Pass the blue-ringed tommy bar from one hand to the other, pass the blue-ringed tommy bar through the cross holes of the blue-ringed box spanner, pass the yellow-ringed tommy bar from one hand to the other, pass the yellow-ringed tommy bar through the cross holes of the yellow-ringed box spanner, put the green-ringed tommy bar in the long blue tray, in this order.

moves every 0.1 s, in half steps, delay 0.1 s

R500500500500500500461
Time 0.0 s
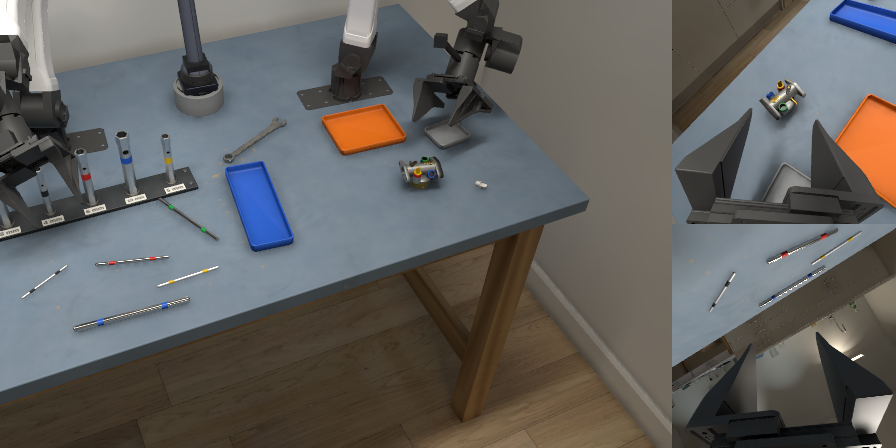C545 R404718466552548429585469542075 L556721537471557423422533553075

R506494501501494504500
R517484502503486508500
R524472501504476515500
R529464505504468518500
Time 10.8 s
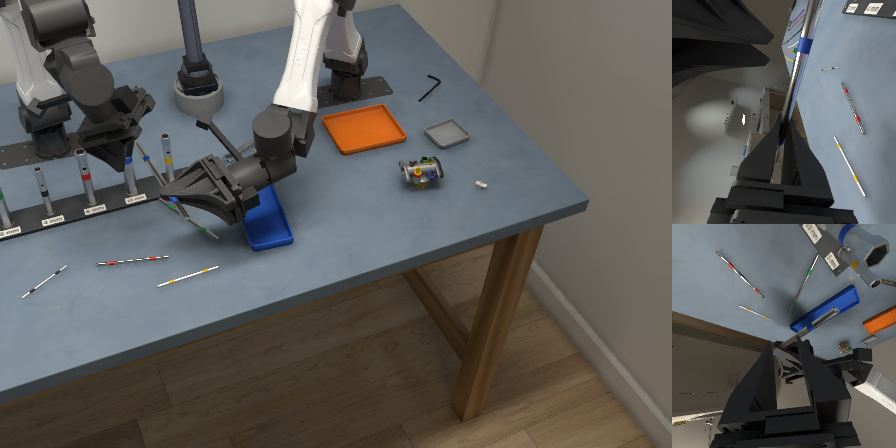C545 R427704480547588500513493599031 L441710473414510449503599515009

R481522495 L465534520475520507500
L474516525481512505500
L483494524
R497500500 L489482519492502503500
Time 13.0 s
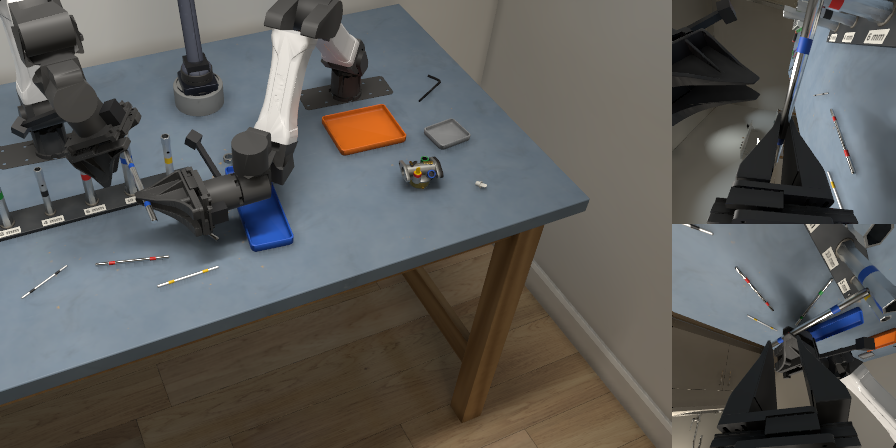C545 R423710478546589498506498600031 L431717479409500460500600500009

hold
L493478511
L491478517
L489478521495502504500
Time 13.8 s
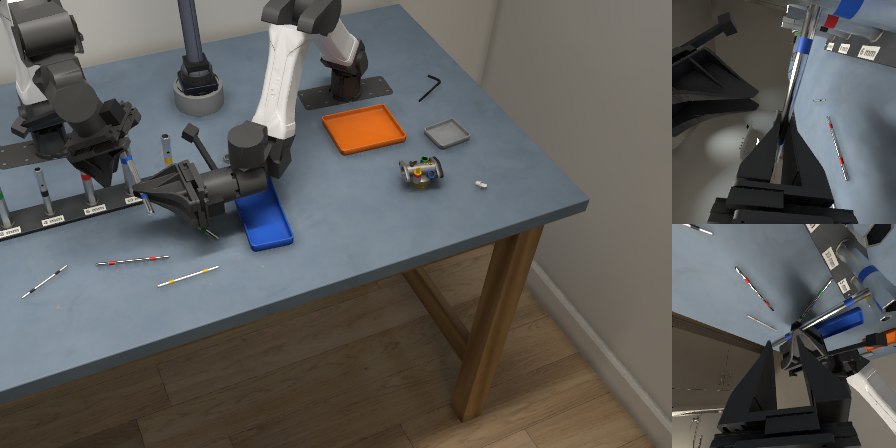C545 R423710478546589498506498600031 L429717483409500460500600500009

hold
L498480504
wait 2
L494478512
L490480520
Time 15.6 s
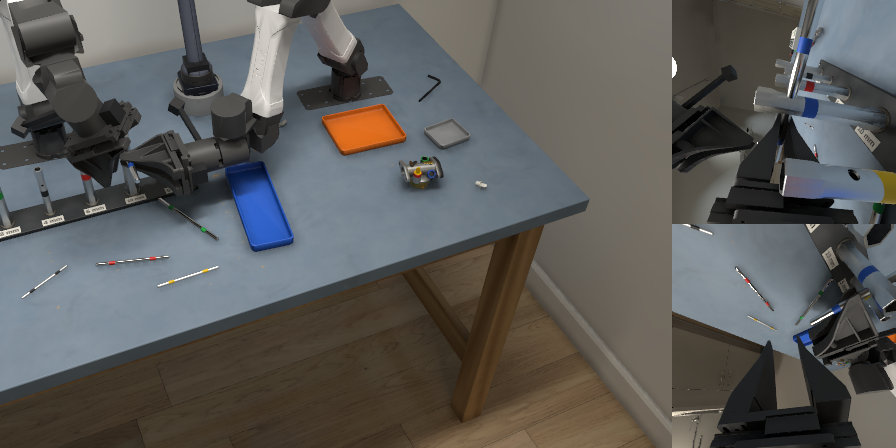C545 R423710478546589498506498600031 L420717502408500460499600501009

hold
L500500500500500500500
hold
hold
hold
L500500500
hold
hold
hold
L500500500500500500518
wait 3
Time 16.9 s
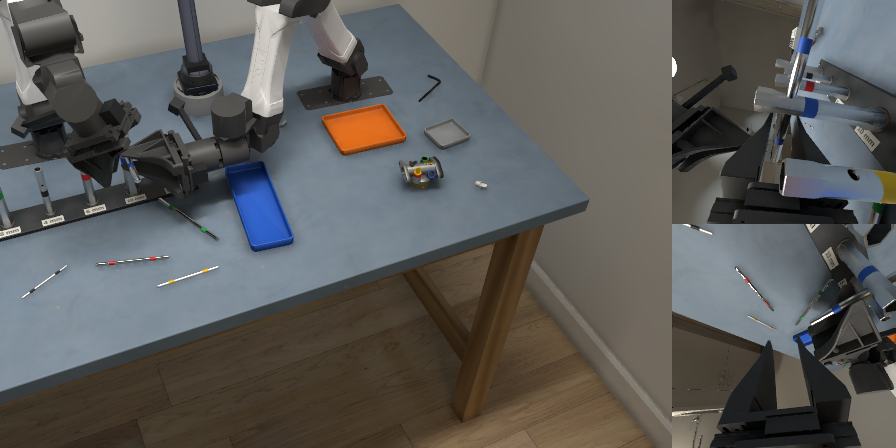C545 R423710478546589498506498600031 L421717502409500459499600501027

hold
R507502492500492500500 L511500501
R520508480502484499500 L532498502498500501500
R536518462502474496500 L549494497500498500500
R549526449501466494500 L556490484503494498504
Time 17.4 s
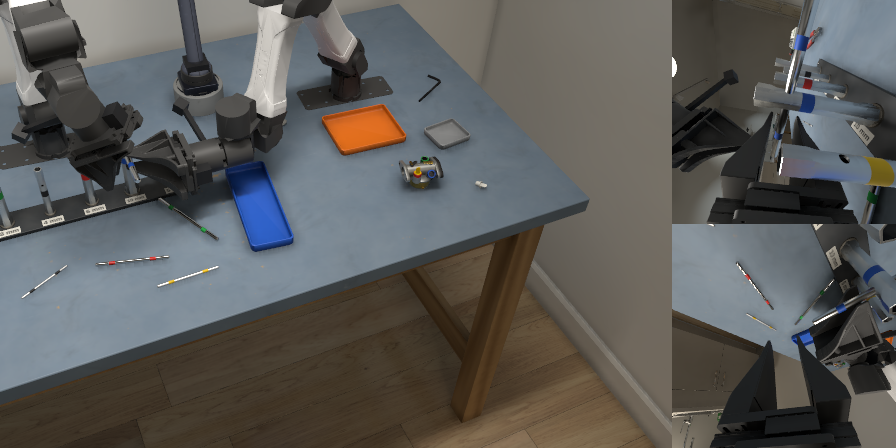C545 R425710476546589502500498600031 L424718502408500460499600501027

R555534444499462493500 L546476464508488494500
R558538444501460492500 L528464445513480490500
R558546447500460490500 L517456434516474488500
R559554449500460490500 L516452429517472486500
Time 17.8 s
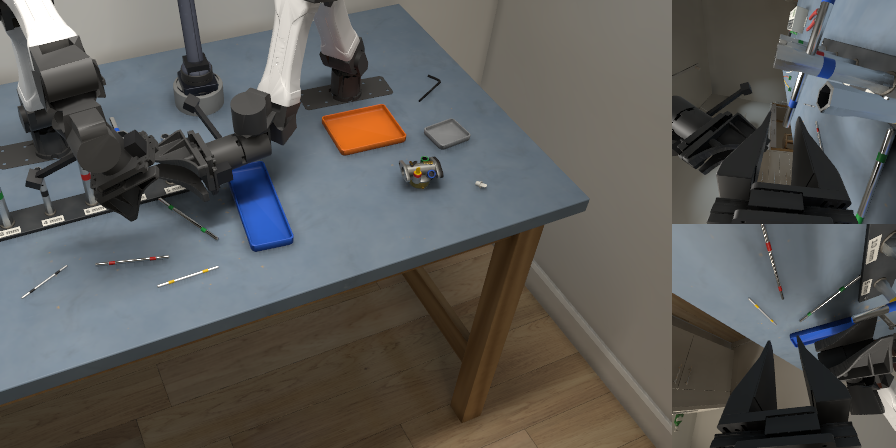C545 R435717466549586513476499597031 L431714495413507451504600508031

R557562456500464490500 L524452433519472485500
R557566466500470490500 L531450442519470482500
R546562481501478492500 L537448456518470481500
R530554497 L541444468518472481500
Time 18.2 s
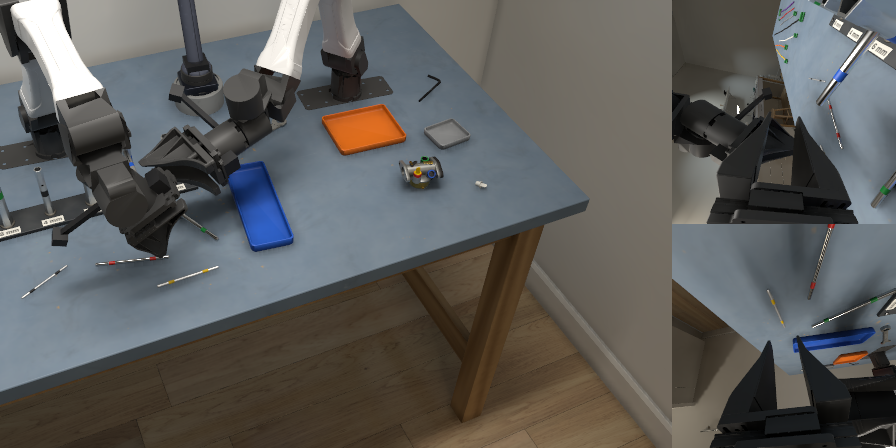C545 R445728458550583523456502590031 L436707483425524439512597523031

R517536502502496499500 L546444481517472479500
R507520502 L554444491517474479500
L558444503516474478500
L561444510517474476500
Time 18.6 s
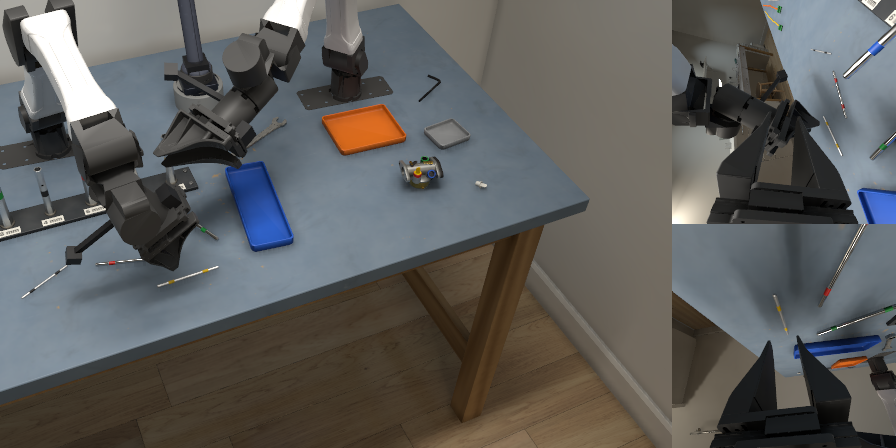C545 R448733458550583525453502588031 L444698480440541431520591537031

L558450518514478479500
L550458522511482481500
L536472517506488488500
hold
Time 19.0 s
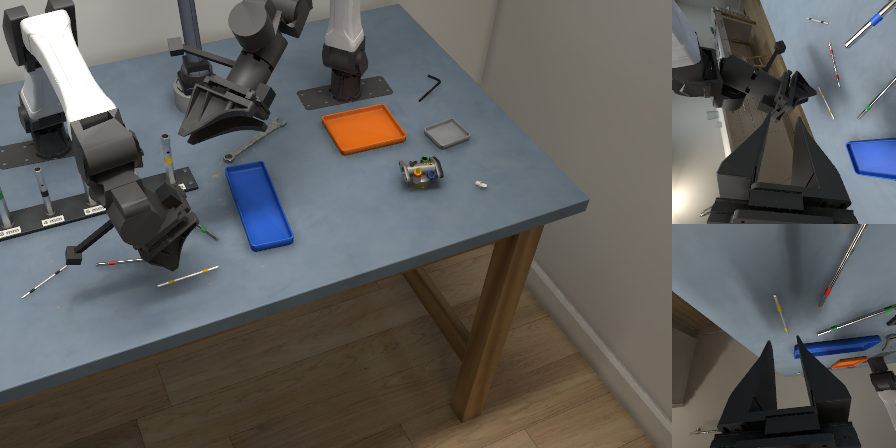C545 R448733458550583525453502588031 L454690484456555429526584548031

L508490504
L503492500
hold
R507522505 L504492499
R515544509
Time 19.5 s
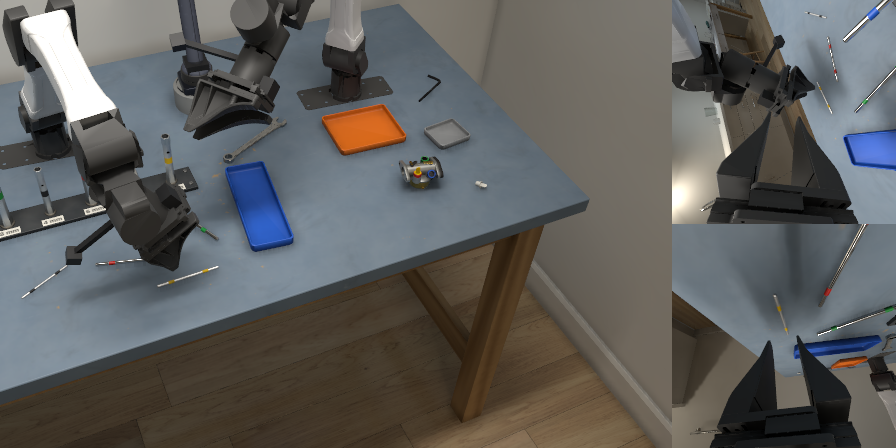C545 R448733458550583525453502588031 L455689484458556429526583549031

R516556510503500500500
R515556509
R511546507502500499500
R509536508
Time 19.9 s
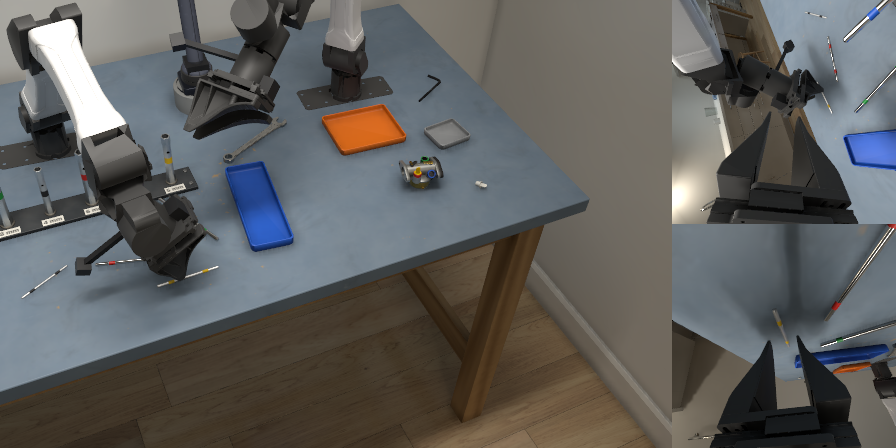C545 R450741459550583525453501588031 L455689484458556429526583549031

R506524508
hold
R504516505503500500469
hold
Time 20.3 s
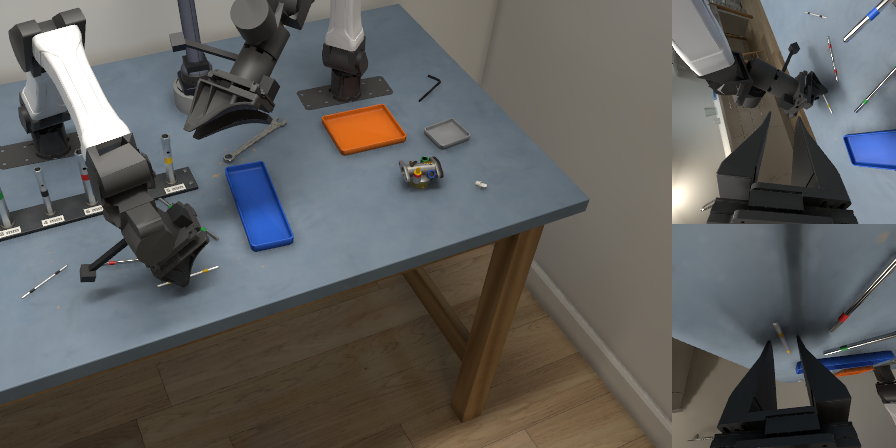C545 R451744459551582525453502588031 L455689484458556429526583549031

hold
hold
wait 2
R504488505500500500500
R505460503
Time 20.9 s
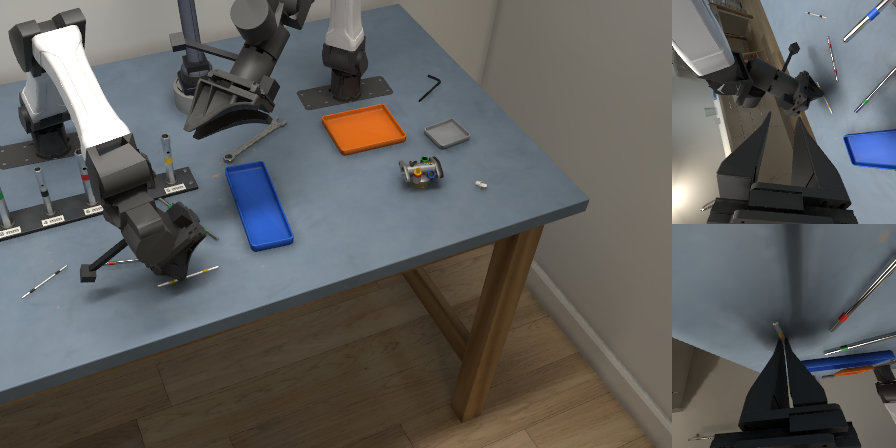C545 R451744459551582525453502588004 L455689484458556429526583549031

R504432505501506502500
R503414500500514503500
R501404502500526503500
R500404503502536503500
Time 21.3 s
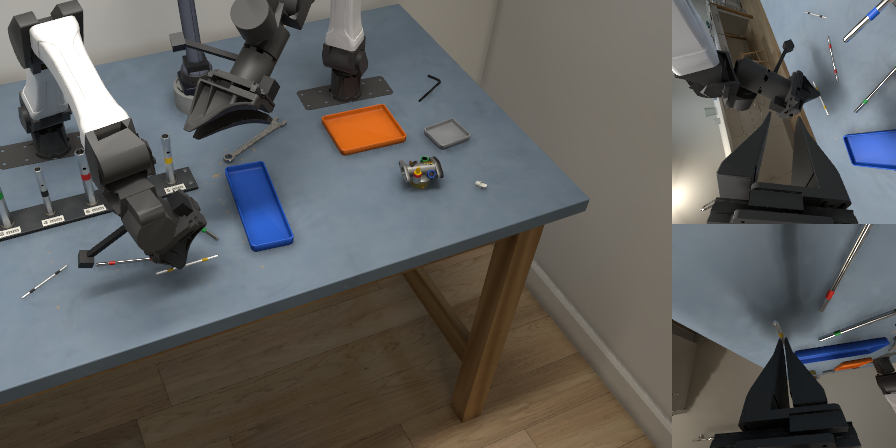C545 R451736460550583525456499590004 L455689484458556429526583549031

R498410507505540503500
R499416508508542504500
R498418514508542501500
R499420518507542499500
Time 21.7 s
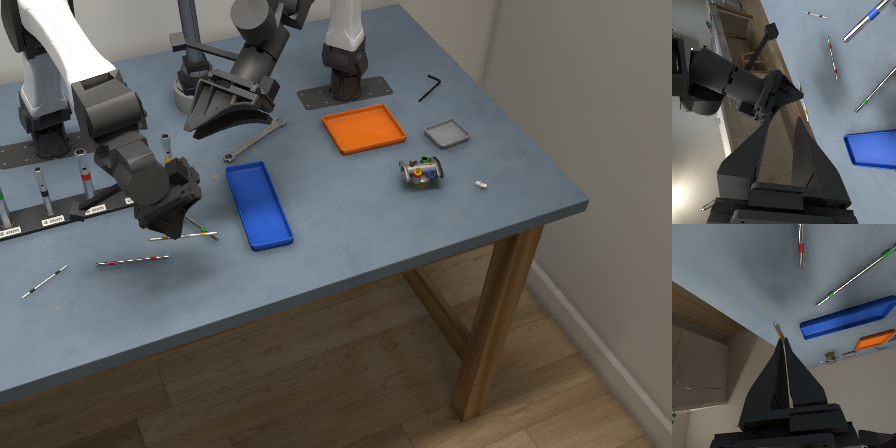C545 R450720461553584515480495598004 L455689484458556429526583549031

R497424525506542498500
R495426529506542495500
R490430539506544495500
R487438548506542495500
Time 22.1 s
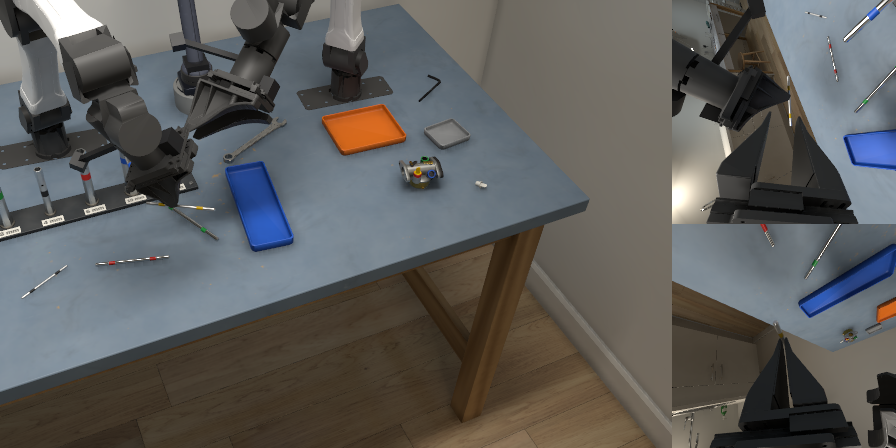C545 R450706465556583504507490599004 L455689484458556429526583549031

R484450561509542495500
R483460569511540494500
R482472565509534495500
R485482552506526498500
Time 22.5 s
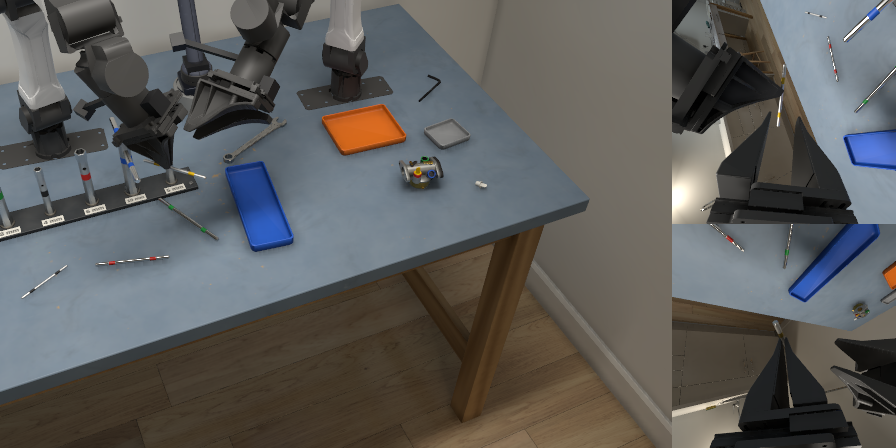C545 R447697475558581494533483593004 L455689484458556429526583549031

R491492530503516498500
hold
hold
hold
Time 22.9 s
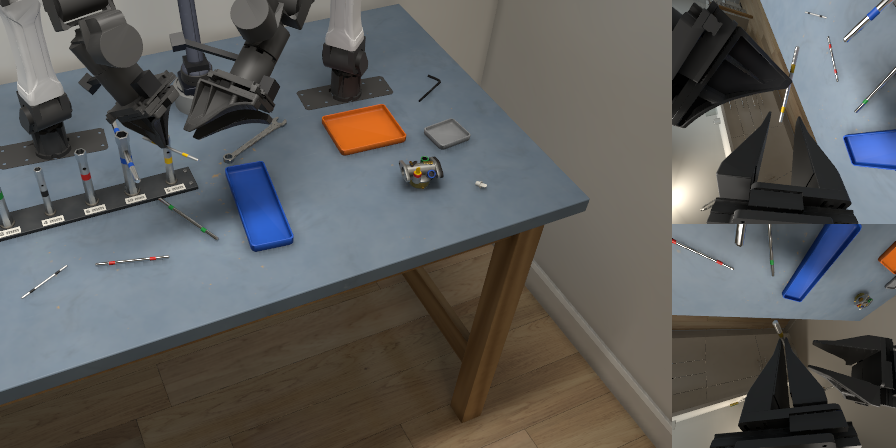C545 R445695482558581489544479587004 L455689484458556429526583549031

L494508482
R500496500 L484524467
L482532458
L483530462
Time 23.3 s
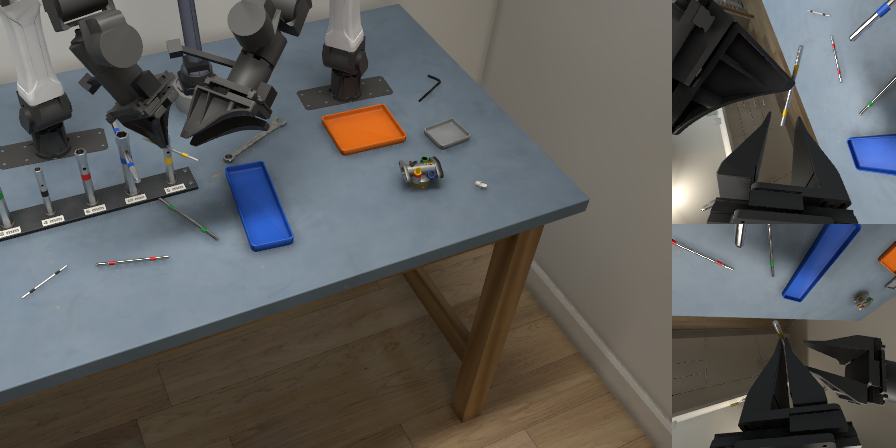C545 R445695482558581489544479587004 L453692481458555428526583549031

L487522470
L489516476
L492510483498500501469
hold
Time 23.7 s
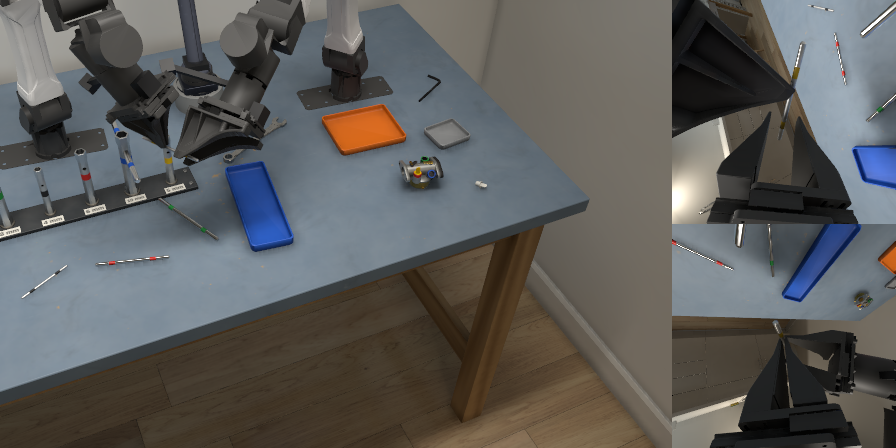C545 R445695482558581490544479587004 L451696476458555428526583549031

hold
hold
hold
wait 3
R500496500497500500518
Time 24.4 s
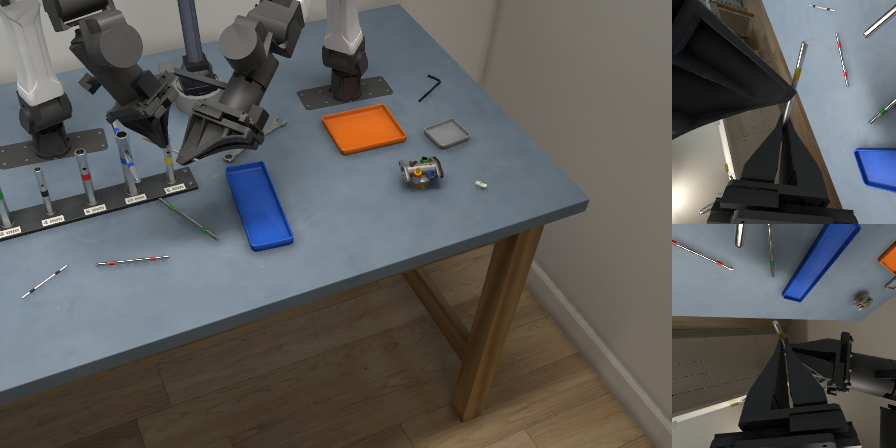C545 R445695482558581490544479587004 L451696476458555428526584548004

hold
hold
hold
R496488501 L496508495500504503500
R483472501499500498500 L492522493498510507500
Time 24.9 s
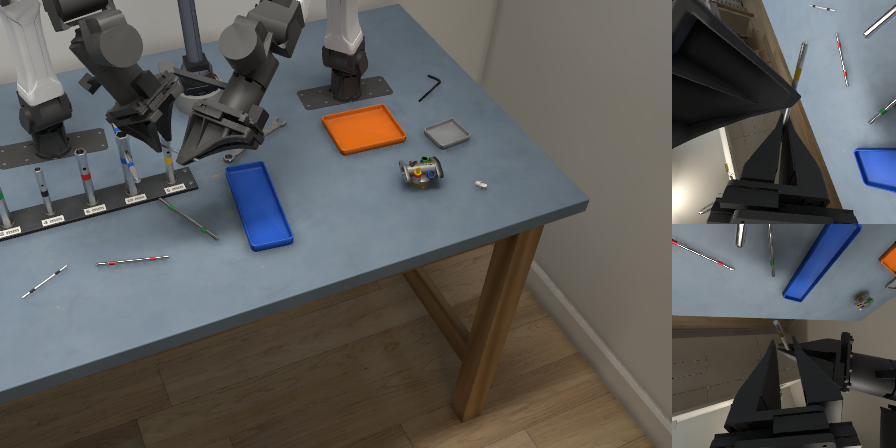C545 R445695482558581489544480587022 L451696476458555428526584548004

R471464505500502500500 L483538491494518512500
R458466505499508506500 L480552490491524515500
R452492510499514511512 L479556493488528517500
R447522514497522515500 L480554500486530518500
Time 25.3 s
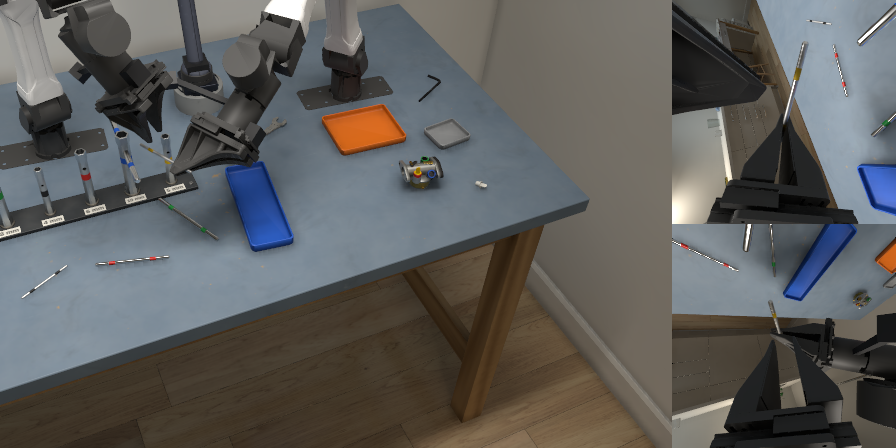C545 R440690483557581488546480586022 L448702474447549431525587543004

R442548520495528517500 L485550510485532520500
R436564525495530519500 L489548519484532518500
R431574526495532519500 L497550528482532516500
R429580526495532519500 L500552536484532515500
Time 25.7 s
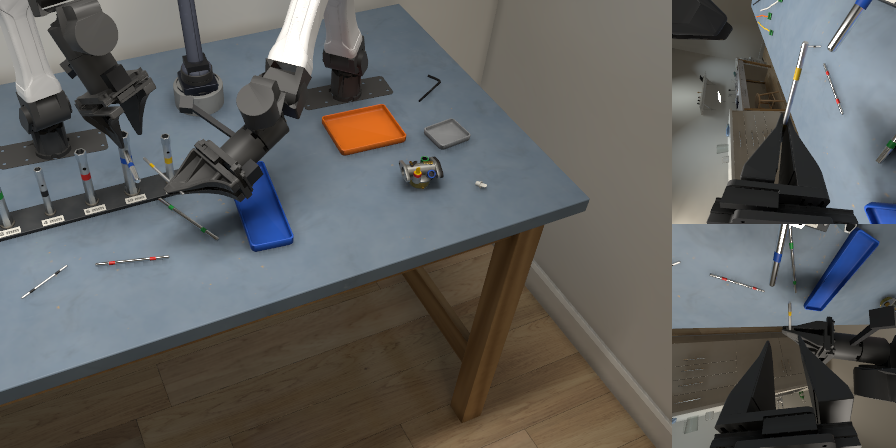C545 R429697486545587478561488578034 L445711475429536439521593530004

R435576521494528518500 L505550545483532514500
R448562518493522513500 L507546551481532512500
R465542510495516509500 L504540558483528511500
R482522506 L496530559486524508500
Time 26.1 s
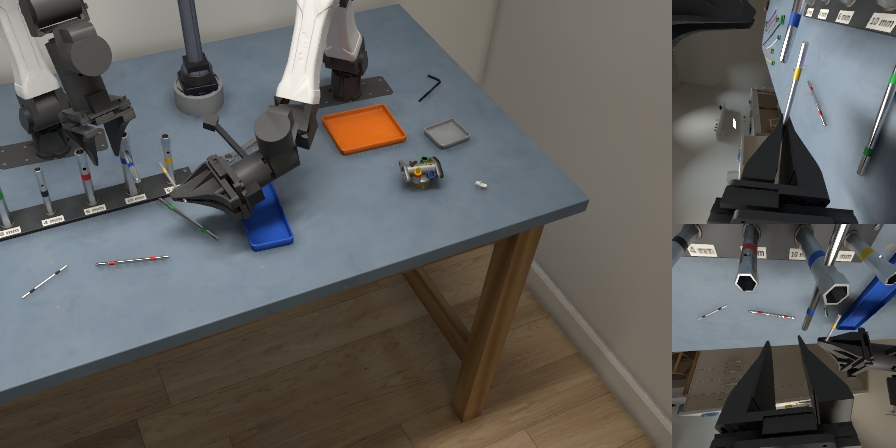C545 R417711490530590468575499566034 L445720483415522452517597515004

L490516556492516506500
L492502539495506504500
L491496525
L494494515
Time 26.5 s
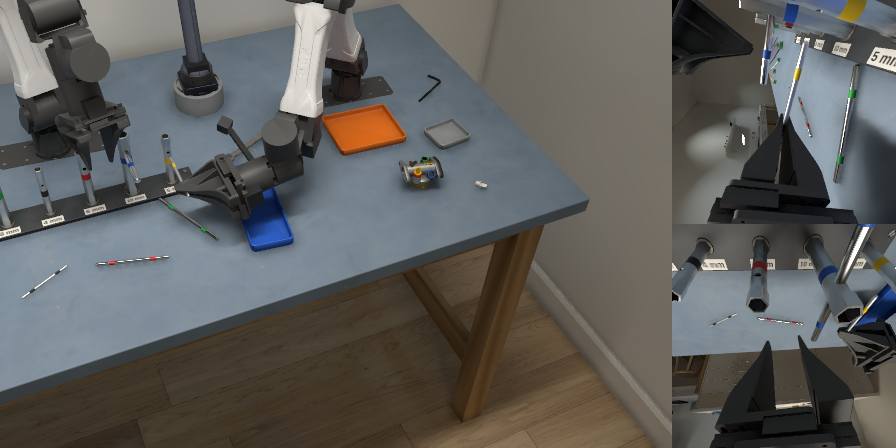C545 R415714491527590466577501564034 L444724492410516460514599507004

hold
hold
hold
L494492505496502501500
L492492509494502499500
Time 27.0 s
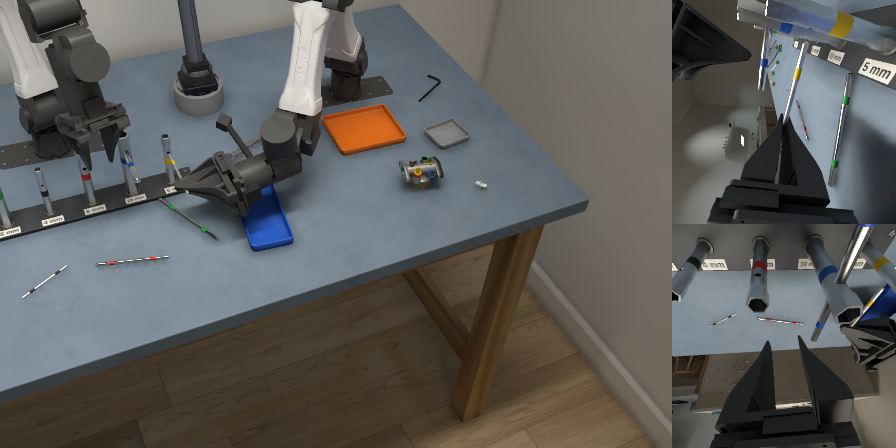C545 R415714491527590466577501564034 L444724494410516460514599508004

L493492513
L493494513
hold
L497496505498502501500
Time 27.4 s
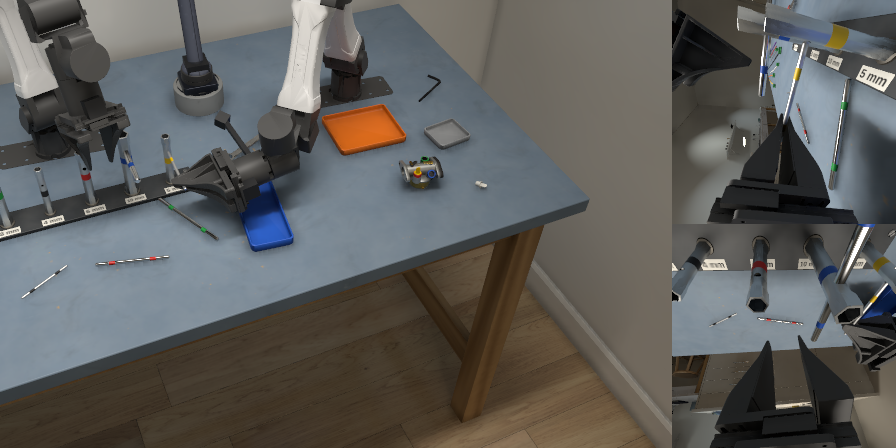C545 R415714491527590466577501564034 L442724496410516460515599506004

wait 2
L496494508498500501500
L496496508
L496496508500500503500
hold
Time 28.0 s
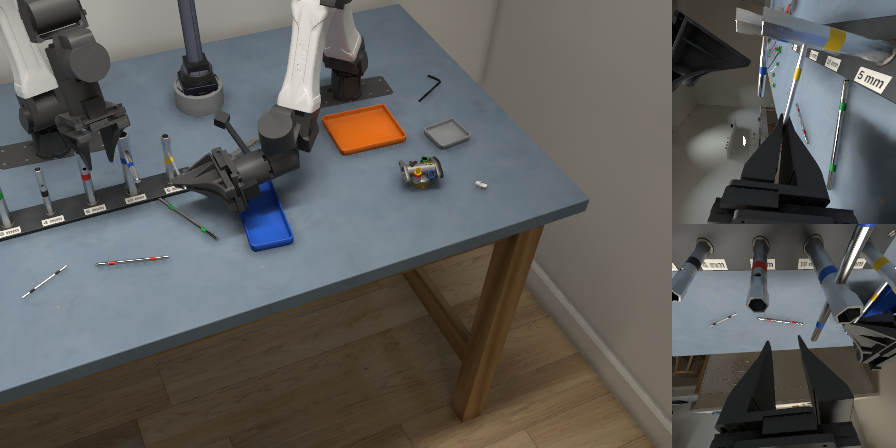C545 R415714491527590466577501564034 L442724496410516460515599507004

hold
hold
L496496511500500500500
L494498518500498500500
L492498522
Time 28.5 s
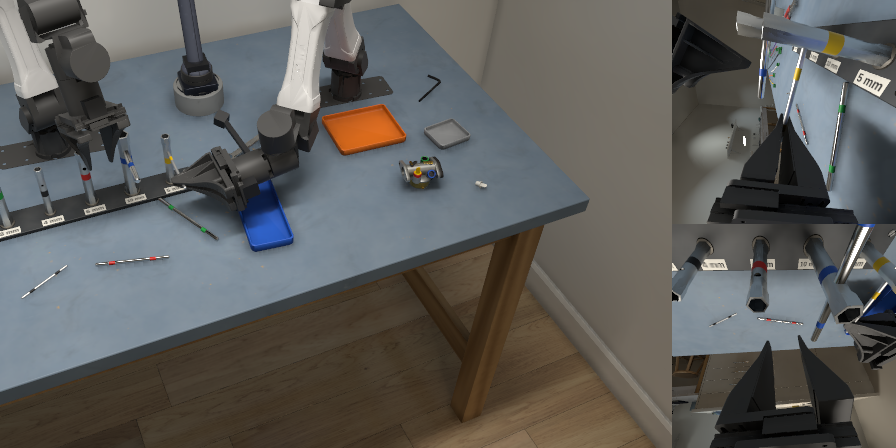C545 R415714491527590466577501564034 L442724497410516460514599507004

L493498521
hold
L497500510
hold
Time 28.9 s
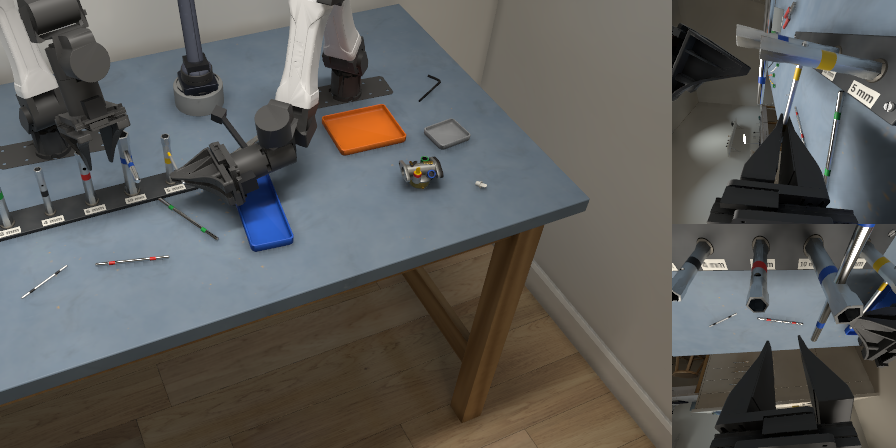C545 R415714491527590466577501564034 L441724500410516458514599507004

L498498507
L496498508501502502500
L494498515
L490496520500504500500
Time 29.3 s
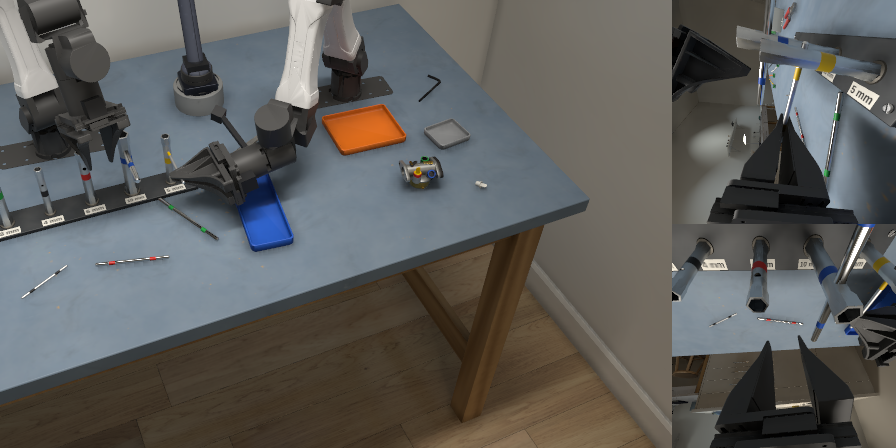C545 R415714491527590466577501564034 L441724500410515458514599507004

L487498528
L484498535
L482498542
L481500543
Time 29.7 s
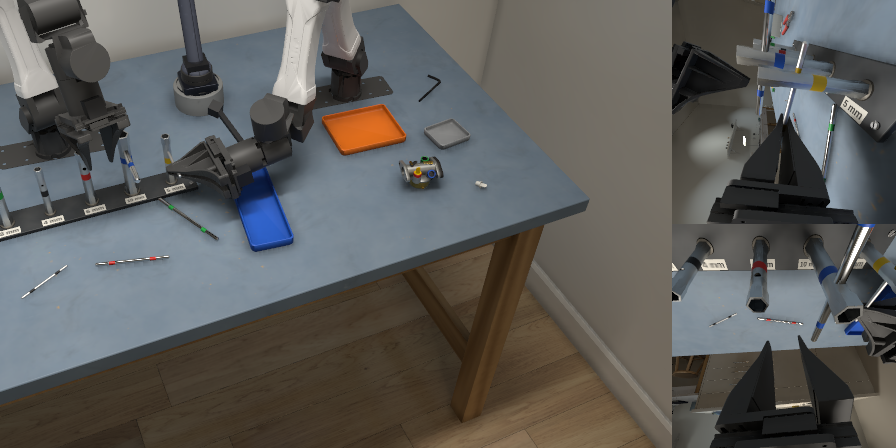C545 R415714491527590466577501564034 L438724505410516459514599507004

L485500532
hold
hold
hold
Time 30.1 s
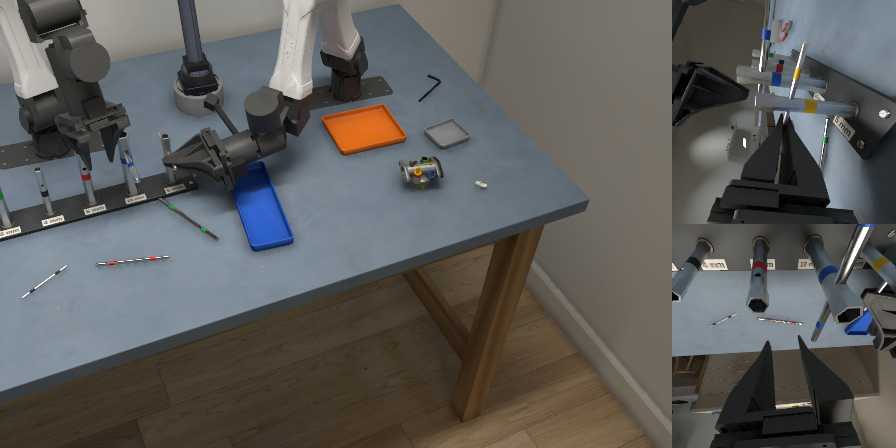C545 R415714491527590466577501564034 L437724509410515459514599506004

L500500500500500500500
hold
hold
hold
L502500499
hold
hold
hold
L498500501500500500518
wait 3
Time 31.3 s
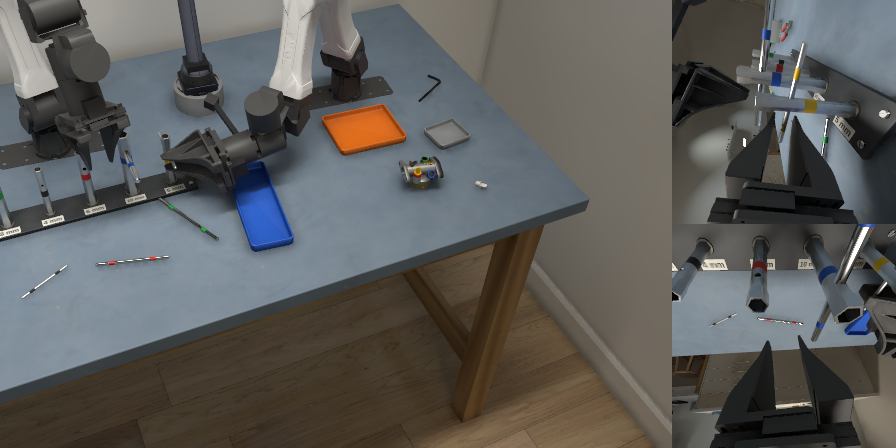C545 R415714491527590466577501564034 L436724509410515460514599506022

R504498499502500499484 L506500501
R521484494506494501500 L520498510
R547470489511488501500 L539492520
R576466484515486503500 L562480520500496500500
R597478485521482504500 L574464513502490499540
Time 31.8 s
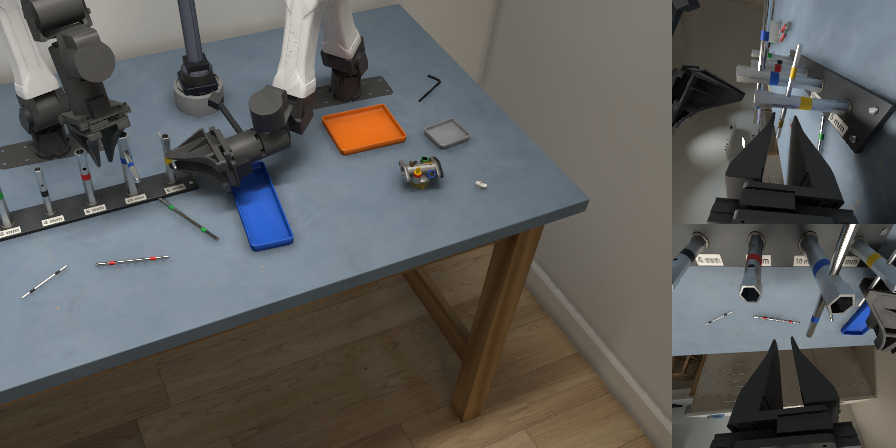C545 R419711490527591470575499566018 L440724511410516460514599507022

R607510490522480506500 L582446501503484500540
R606542493519482505500 L586434493504480502540
R597568500518484506500 L595434489504478505521
R585582505515486506500 L601442492503480508500
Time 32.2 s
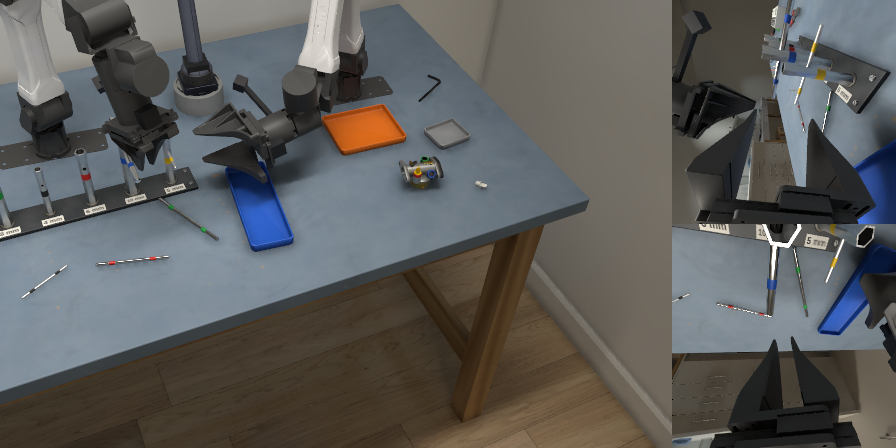C545 R437712487527595485567493574018 L455715511414516451513599509073

R565592508512490506500 L604452500503482510500
R546592510511492504500 L606462508501480512500
R528576506 L606476518503476510500
R515556503 L601490525505474506500
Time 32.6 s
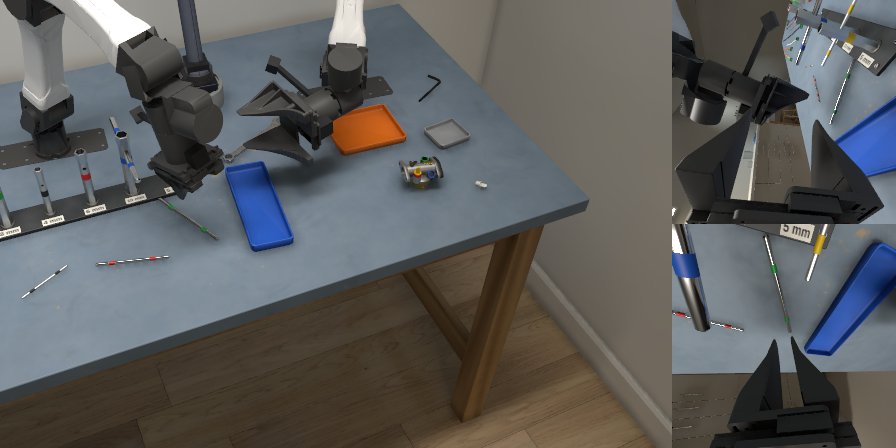C545 R450727488525597494562489578018 L474706510421512440506599512075

R505532503 L580500524506476501500
L555506518504480499500
R501508504 L530506509504488499500
L512504506503494500500
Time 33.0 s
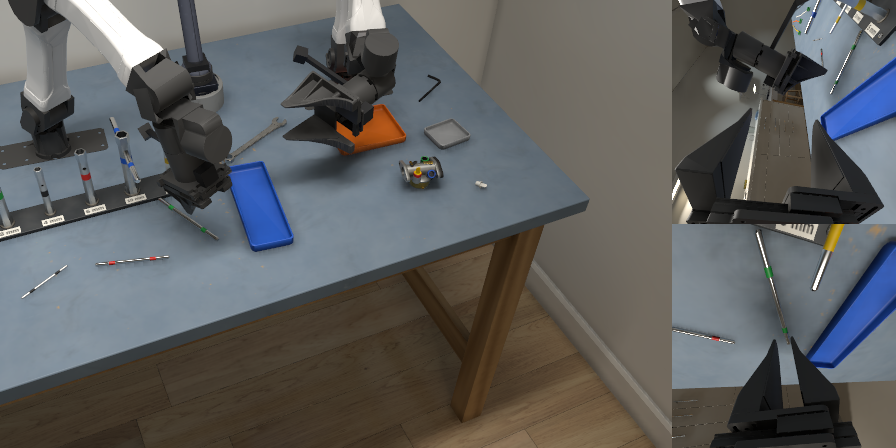C545 R452734488525597496561488578018 L490705513431512429503599515075

hold
hold
R505530503
R508552504501498502500
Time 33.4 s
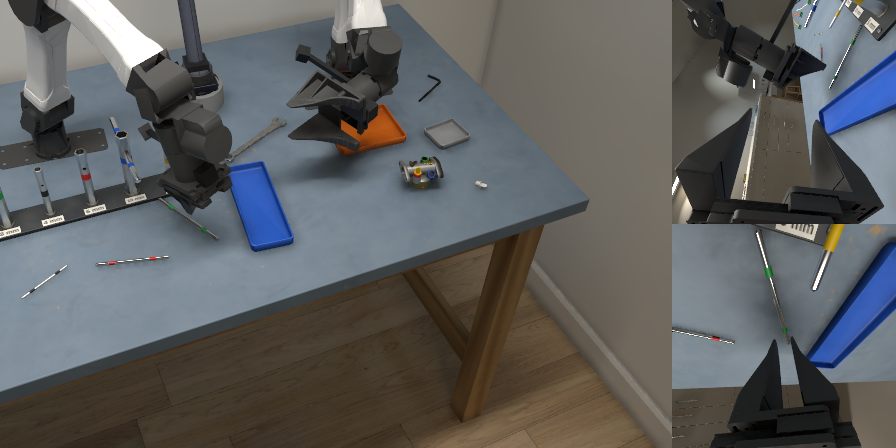C545 R452734488525597496561488578018 L491705514433513427502599516075

R508560504
R504548502498500501500
R504536499
R503528498
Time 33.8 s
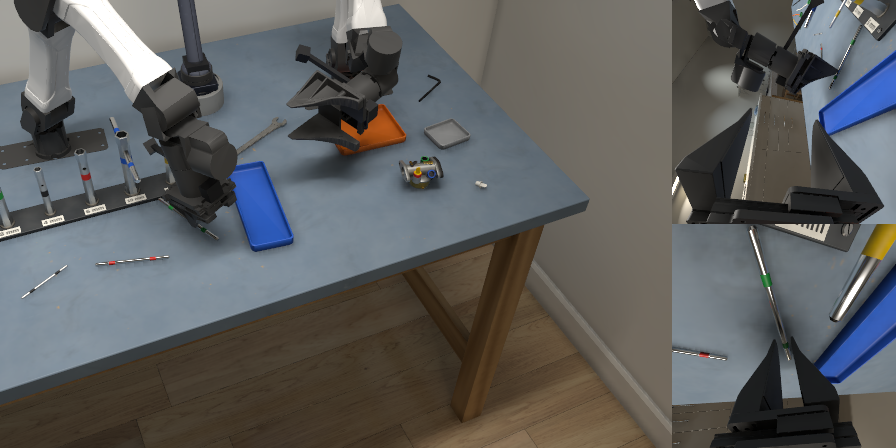C545 R453743488524597496561489579018 L491705514433513427502599516075

R502520499
R501516502501498502482
hold
R501516502501500502500
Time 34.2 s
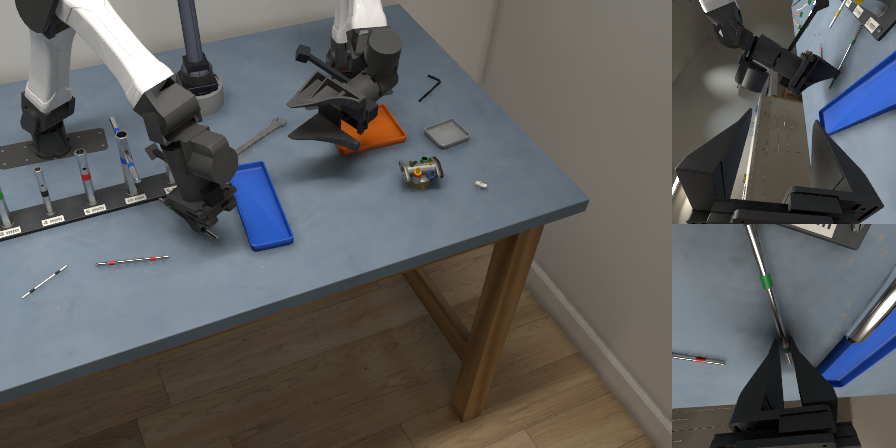C545 R453745488524597495561489579007 L491705514433513427502599516075

hold
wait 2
R501490502500500500500
R503466500
R510450503501504502500
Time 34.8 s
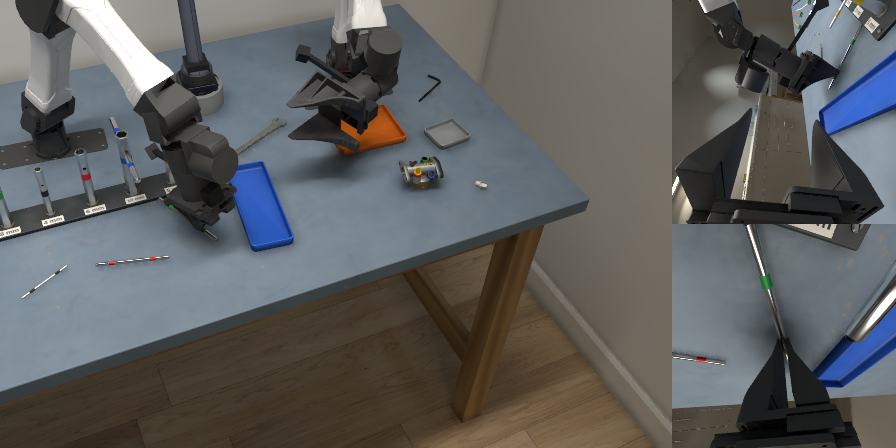C545 R453744488524597495561489578007 L491705514433513427502599516075

R522444506500510503500
R542450508498522504500
R556466510499530506500
R564482511499536508500
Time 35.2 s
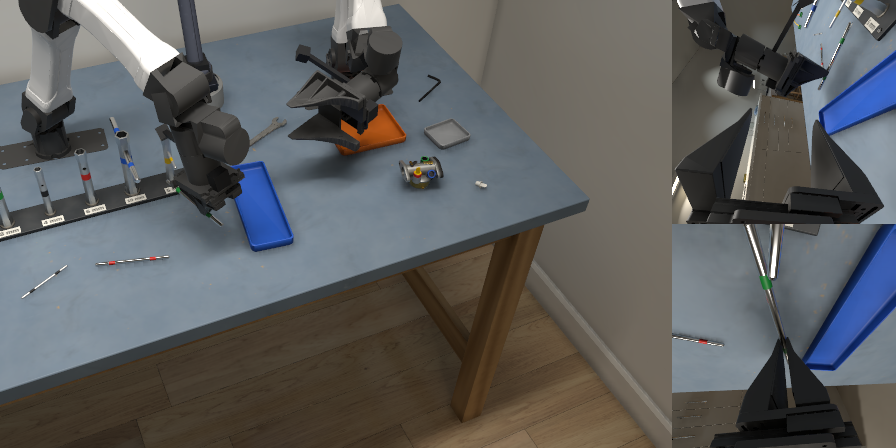C545 R458735489521598493568491573007 L491705514433513427502599516075

R565492515497538510500
R563494519496538508500
R560494521495538507500
R557498521494538505500
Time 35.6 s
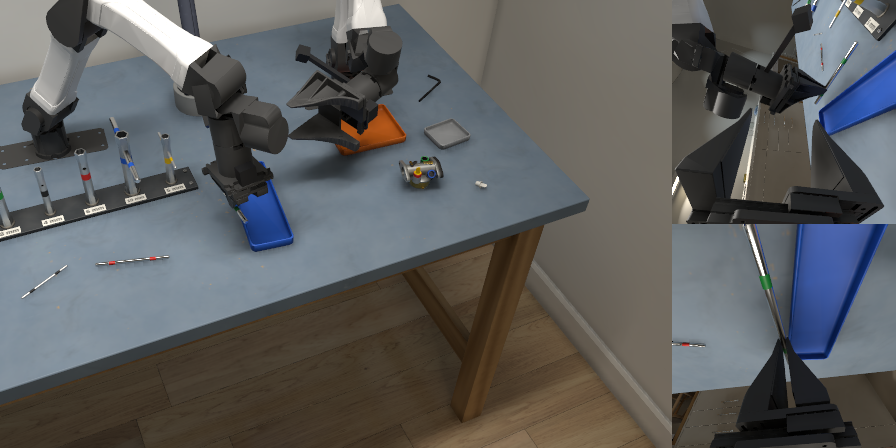C545 R470734492513598487584496554007 L491705514433513427502599516075

R554504521494534502500
R541514516496524501500
R526520510497514502500
R514516504498506501500
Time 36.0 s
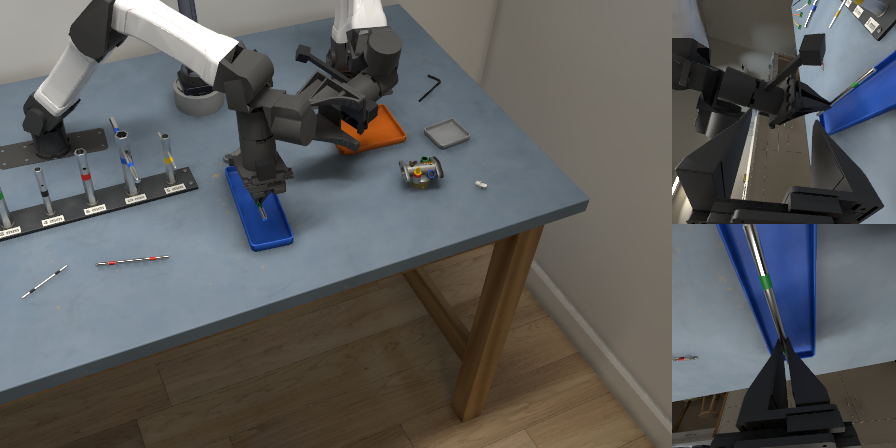C545 R479735495508598482593499537007 L491705514433513427502599516075

hold
hold
hold
R502524499502502499500
R499546496503504500500
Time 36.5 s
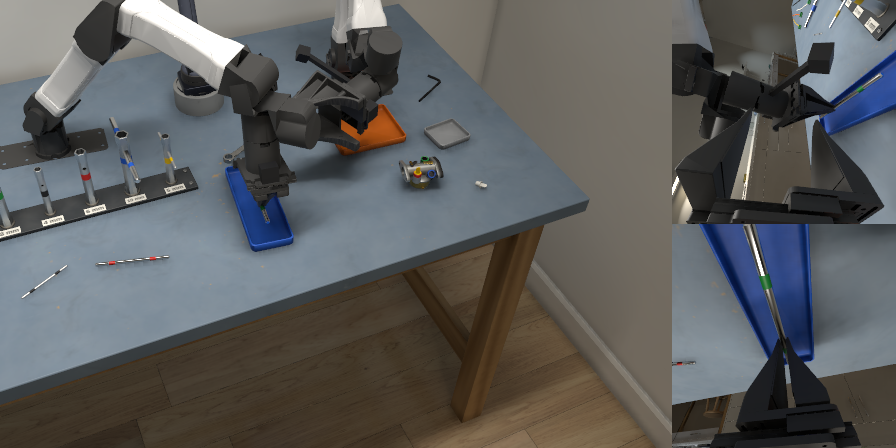C545 R480737495508598481594499535007 L491705514433513427502599516075

R499550498503502500500
R498534497
R499516496
hold
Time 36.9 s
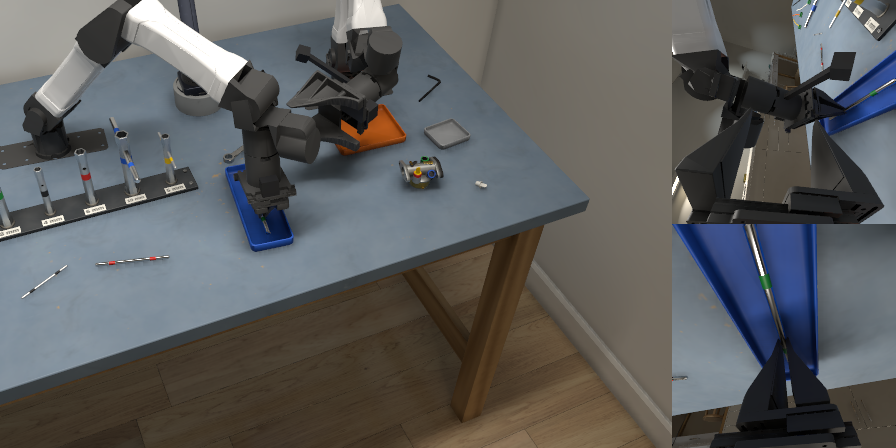C545 R479743495508598482594499534007 L491705514433513427502599516075

hold
R500500500500500500500
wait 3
R501500502
hold
hold
R499500498500500500500
R500500500500500500510
R499500498
hold
hold
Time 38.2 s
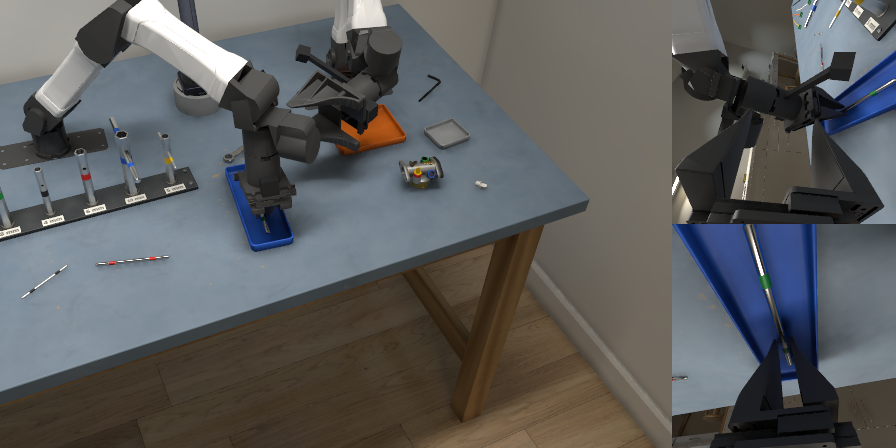C545 R480743495508598482594499534017 L491705514433513427502599516075

R501496502
R504480505
R504458505500500497500
R502440503
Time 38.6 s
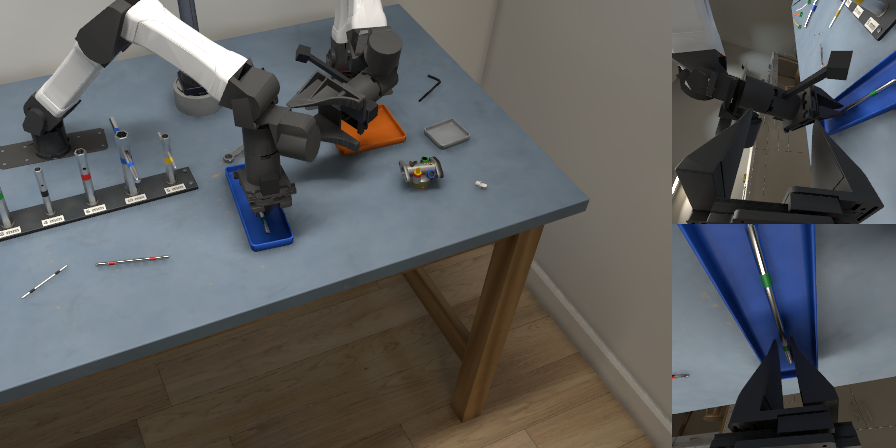C545 R480741496507598482594499535017 L491705514433513427502599516075

R494426499499500498540
R482416496499500498540
R467410490499500498540
R450406485499500498528
